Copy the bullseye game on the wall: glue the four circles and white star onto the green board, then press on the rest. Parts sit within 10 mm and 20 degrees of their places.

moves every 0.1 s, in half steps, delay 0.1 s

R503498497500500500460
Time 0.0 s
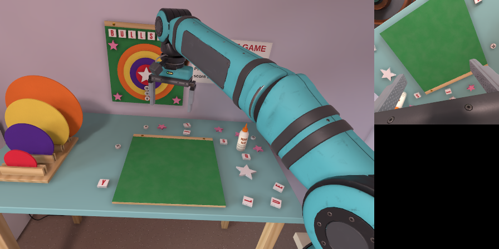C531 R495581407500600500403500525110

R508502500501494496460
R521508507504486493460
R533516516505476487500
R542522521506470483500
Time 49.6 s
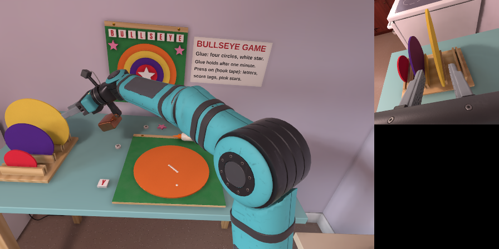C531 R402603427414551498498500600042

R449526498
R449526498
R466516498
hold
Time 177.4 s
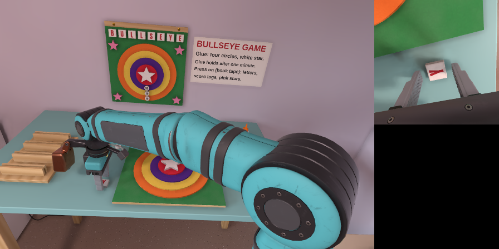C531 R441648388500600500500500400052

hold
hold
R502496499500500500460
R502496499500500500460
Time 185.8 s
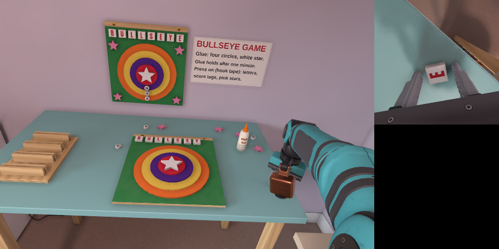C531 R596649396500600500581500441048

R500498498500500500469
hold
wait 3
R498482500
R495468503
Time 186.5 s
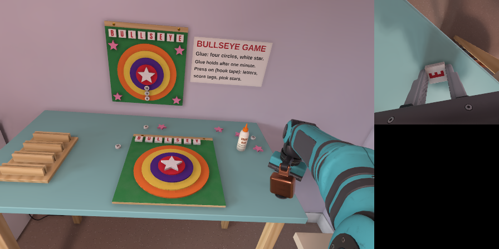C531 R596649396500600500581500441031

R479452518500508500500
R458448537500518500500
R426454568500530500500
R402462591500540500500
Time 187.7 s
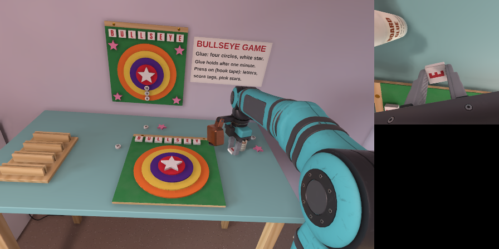C531 R556638434501600499534499406031

R394520598501544502500
R415526578501536502500
R445530550501524502500
R471532526
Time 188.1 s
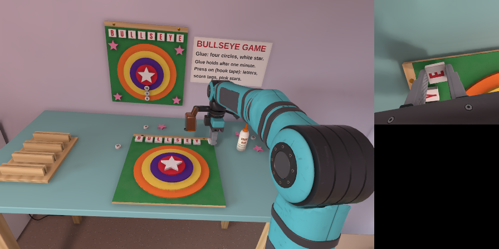C531 R537641451500600499509499400031

R489526510
R498520501
hold
R500504498
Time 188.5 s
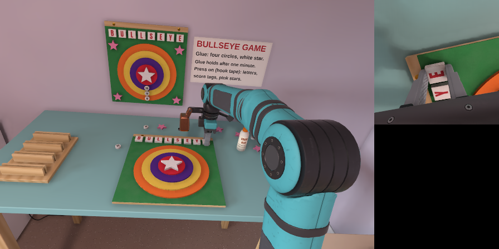C531 R534646454500600500503500400031

hold
hold
R500504498500500500510
hold
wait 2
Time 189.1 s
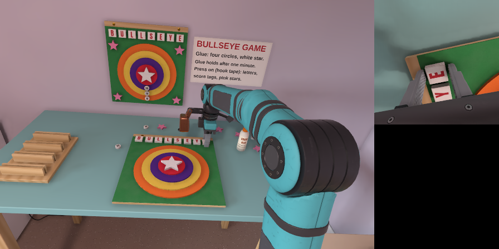C531 R534646454500600500503500400041

R500492498500500500500
R500478498
R484462496500498500500
R457448490500494500503
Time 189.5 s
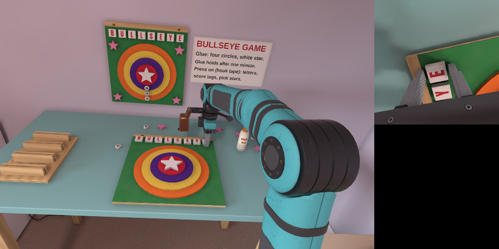C531 R533645454500600500503500400041

R417450486500488500500
R378460479500482500500
R349474478500478500500
R333484474500476500500
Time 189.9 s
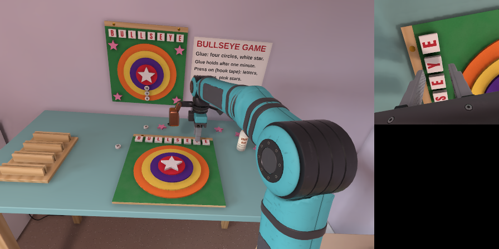C531 R519638452500600500510500400041

R328492473500476500500
R328498473500476502500
R328502473500476502500
R327506475500474502500
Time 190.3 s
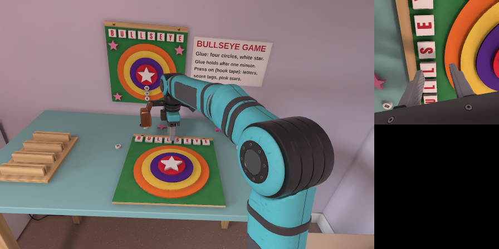C531 R491637448501600500523500403044

R327506475500474502500
R325510474500474502500
R331514474500476502500
R341520476500478502500
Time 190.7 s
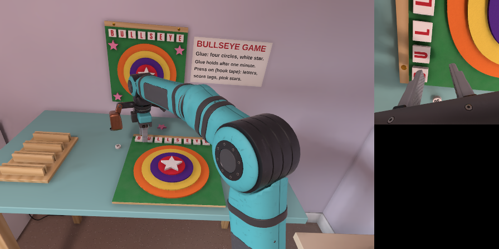C531 R463638444501600500537500407044

R369524479500482502500
R405526483500486502500
R445522489
R475512494
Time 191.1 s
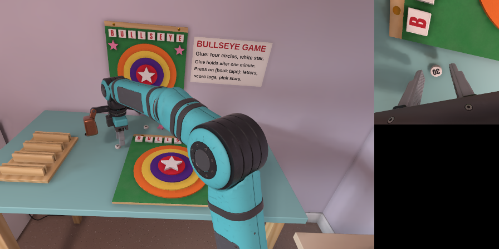C531 R442643441500600500546499411044

hold
hold
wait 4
R505496497
hold
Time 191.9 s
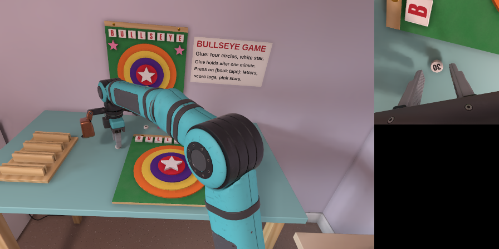C531 R440644441500600499547500412044

hold
hold
hold
R500508498502498500500
R500520498
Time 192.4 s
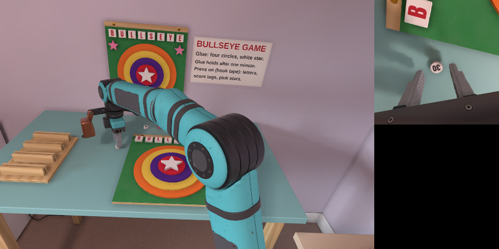C531 R440644441500600499547500412044

R500528498
R502526499
R502516499
hold
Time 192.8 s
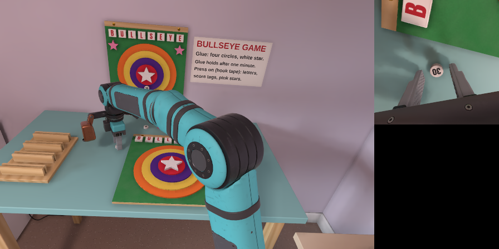C531 R440648441500600500548500412044

R500500498
R500498498
R500498498500500498460
R500498498500500498460
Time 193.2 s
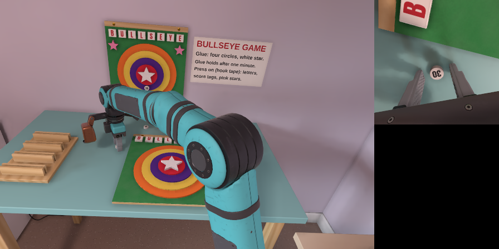C531 R440649441500600500548500412044

R500496498500500500468
hold
hold
hold
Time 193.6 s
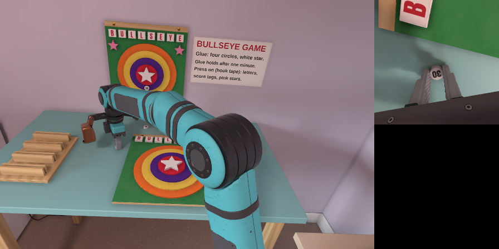C531 R440649441500600500548500412021

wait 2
R503480497
R503462495500502500500
R513438479500516500500
R526426459500534500500
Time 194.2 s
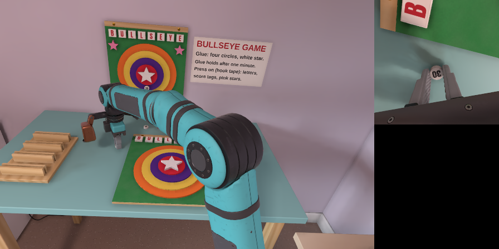C531 R440647441500600500548500412021

R549426423500564500500
R571434394502590500500
R590446376500608500500
R601452370500616500500
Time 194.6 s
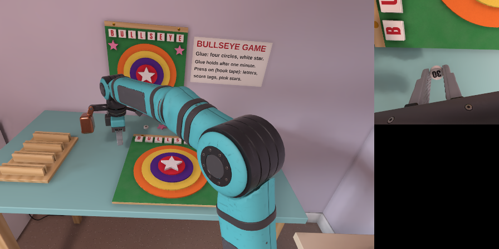C531 R446636431500600500520500402021

R614456377500618500500
R624458386500620500500
R632468398500620498500
R635484409498620500500
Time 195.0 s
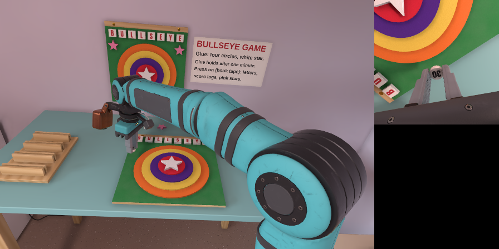C531 R464629411500600500455500411021

R633510425499618498500
R630534439498616500500
R612554453500602498500
R591564464500584498500
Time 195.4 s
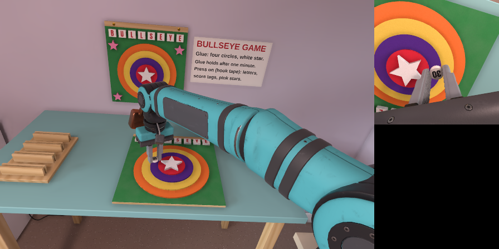C531 R486629398500600500409500459021

R559562477500554498500
R532552487500528498500
R512538495
R503524497
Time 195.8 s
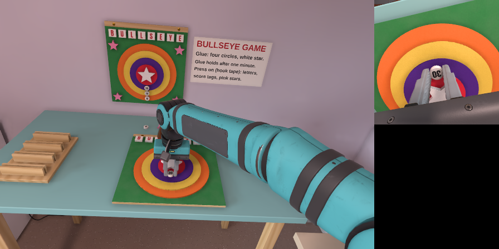C531 R498639393500600499400500496021

R500512498
hold
hold
R500502498500500500510
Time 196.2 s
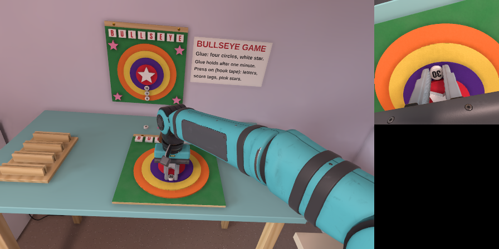C531 R498642393501600500400501497021

hold
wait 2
R500496498
R500482498
R503462503500498500512
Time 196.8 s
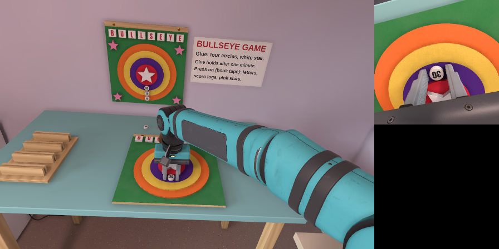C531 R498643393500600500400500497031

R516440527500492500500
R532430555500486500500
R555442596500476500500
R577460626500468500500
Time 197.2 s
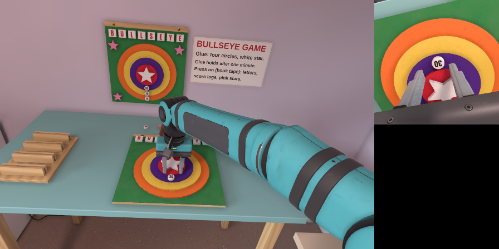C531 R500635397500600500400500494043

R595482642500466500500
R609498646500470500500
R618508640502474500500
R623514637502478500500
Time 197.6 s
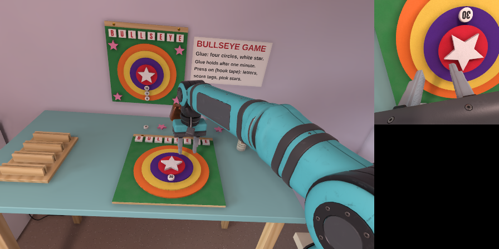C531 R514631419500600499403500476043

R627518632502480499500
R629520630500482498500
R632522627500484498500
R637522624502484499500
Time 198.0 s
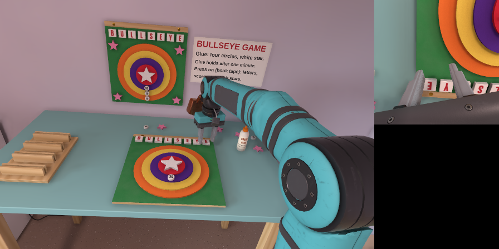C531 R534633441500600499406500465043

R642520619502484499500
R648518612502482499500
R655514599500478498500
R661512582500476500500
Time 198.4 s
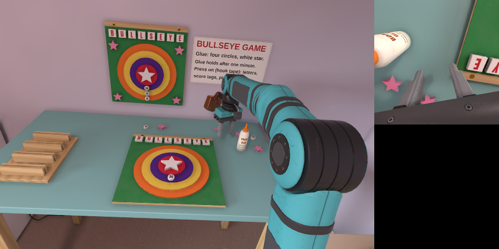C531 R556637461500600500410500456043

R664512560500474500500
R657514538502476500500
R620522521502480499500
R578528509
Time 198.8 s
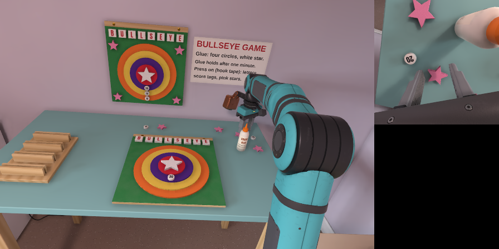C531 R583640473499600499417499444043

R536522503500494498500
hold
hold
hold
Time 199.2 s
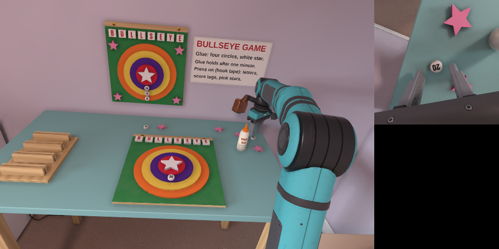C531 R593644475500600500420500440043

hold
hold
R499498498
hold
R499498498
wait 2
R500510498
R500520498500502500500
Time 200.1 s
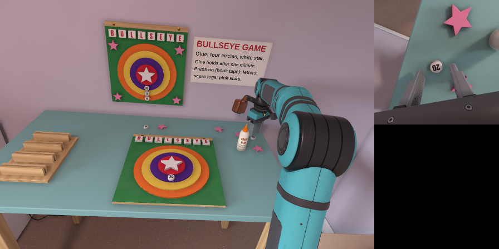C531 R592644475500600500420500440043

R500530498
R500528498
R500520498
hold
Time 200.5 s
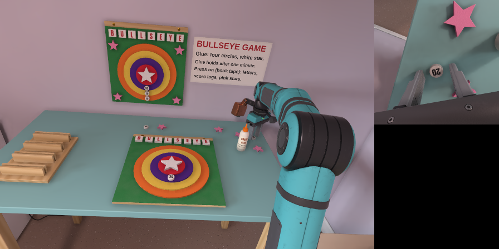C531 R592648475500600500420500440043

hold
hold
R499496498502500500460
R499496498502500500460
R499496498500500500465
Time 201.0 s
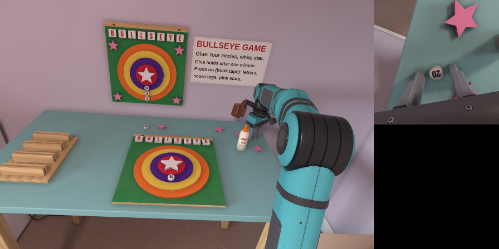C531 R593649475500600500420500440035

R500498498
hold
hold
hold
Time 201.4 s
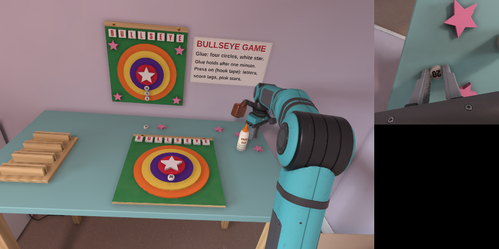C531 R592649474500600500420500440021

R500480498
R499458498
R494420492502502500500
R483388484502504500500
R466362469500510500500
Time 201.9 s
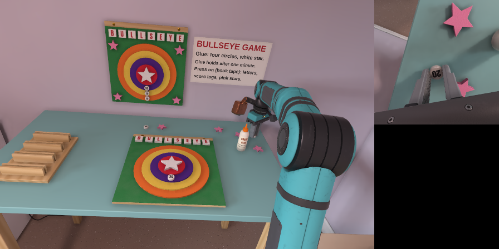C531 R592644474500600500420500441021

R446350452500514500500
R425356435500520500500
R411368419500524500500
R397388405500526500500
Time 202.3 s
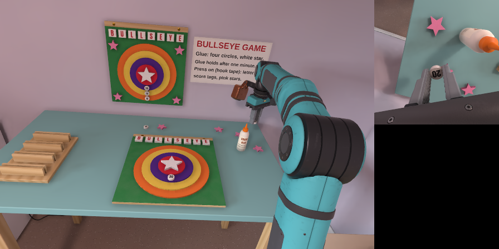C531 R585621468500600500416500446021

R392406394500526500500
R387428382500524500500
R387444374500522502500
R387466365498520501500
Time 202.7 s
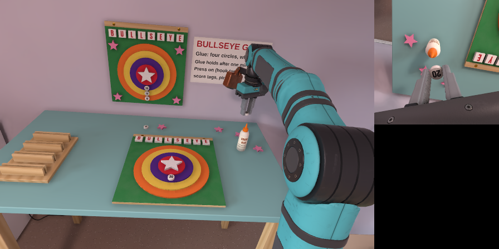C531 R567605452501600501409501459021

R387482362498518501500
R388498360500516502500
R388510360500516502500
R387522364500516502500
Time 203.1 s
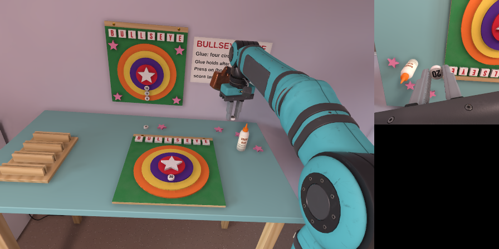C531 R549601430501600500405501469021

R384532369500518502500
R379546378500518502500
R376558385500520502500
R375574398500520502500
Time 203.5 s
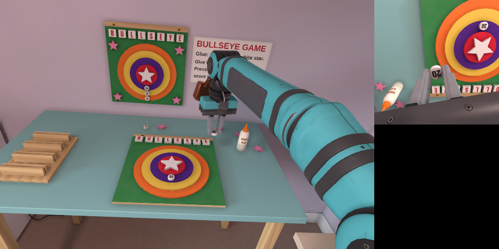C531 R530606408501600500402501479021

R376588410500520502500
R383606422500520502500
R395620433500518502500
R422622450500514502500
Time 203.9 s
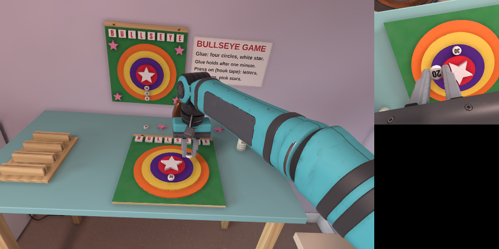C531 R509619393501600500400501490021

R448612467
R473588483500504502500
R489566493
R497542497
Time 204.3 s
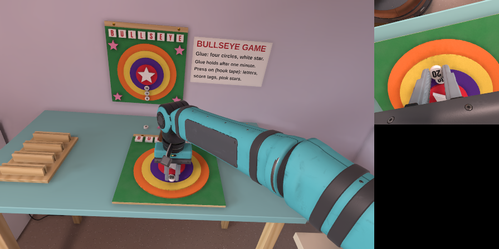C531 R499638386500600500400500497021

R500526498
hold
hold
hold
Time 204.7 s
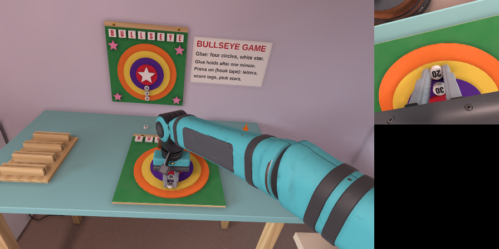C531 R498644386500600500400500497021

R500502498500500500510
hold
hold
hold
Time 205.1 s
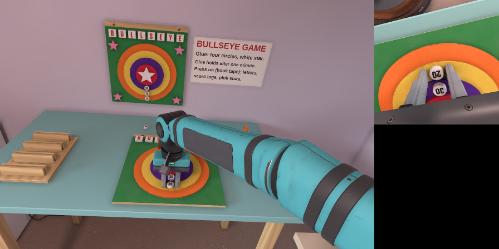C531 R498644386500600500400500497031

R500490498
R500474498
R500450510500490500511
R494426532500474500500
R488416567500448500500
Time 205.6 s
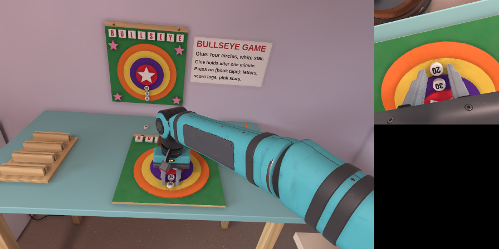C531 R498640387500600500400500495042

R480418606500418500500
R473432636500396500500
R466450650500384500500
R456472654500380500500
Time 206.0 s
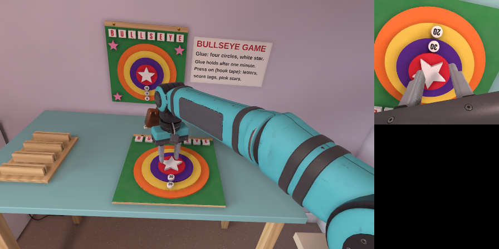C531 R495627404500600500413500451042

R446492656502380500500
R437510658502380500500
R431522658502380500500
R431532658500380500500
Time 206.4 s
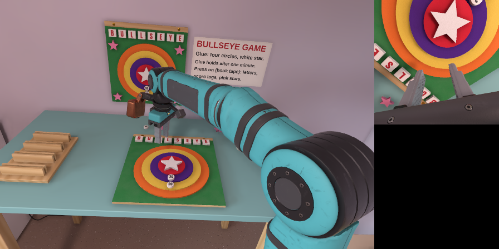C531 R486626430500600500464500407042

R431536658500380500500
R431538658500382500500
R431538658501382502500
R434542653501386502500
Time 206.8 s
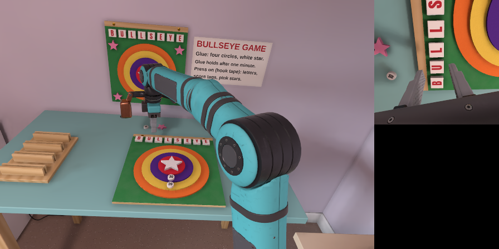C531 R474632456500600500530500405042

R439548642502392500500
R451550616500412500500
R467548578500438500500
R482536541500466500500
